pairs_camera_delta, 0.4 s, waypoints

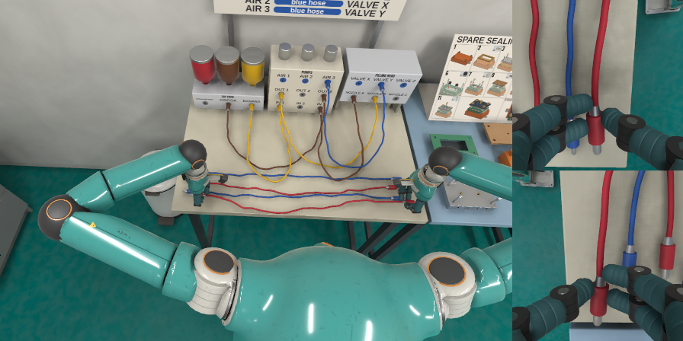R 457 94 993, 0 50 86, -3 -86 50, 7, tips 0 -11 143, 12 12 145, -12 14 145. L -166 75 1002, -4 49 87, -10 87 -49, 7, tips 0 11 143, 12 -12 145, -12 -14 146. Base. Camera 951, 2 -51 -86

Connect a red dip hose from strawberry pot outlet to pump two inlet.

R: position x=-45 y=-54 z=-44 rotation rx=+0.7 ry=-8.3 rz=-13.4 grip=-7 thumb thumb_x=+0 thumb_y=+15 thumb_z=-7 index index_x=+0 index_y=-12 index_z=-5 middle middle_x=+0 middle_y=-14 middle_z=-6 | L: position x=-4 y=-30 z=-7 rotation rx=-0.3 ry=+7.7 rz=+13.1 grip=-7 thumb thumb_x=+0 thumb_y=-14 thumb_z=-6 index index_x=+0 index_y=+11 index_z=-4 middle middle_x=+0 middle_y=+13 middle_z=-5 | base forward=+0 left=+0 turn_left=+0.0
